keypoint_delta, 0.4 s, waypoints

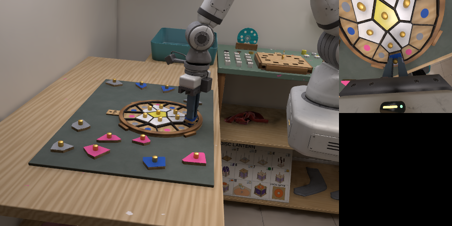R 92 400 948, 0 100 0, 49 0 87, 11. Camera 447, 3 39 92, 100 -7 0

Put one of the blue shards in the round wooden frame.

R500508499505500511494500492
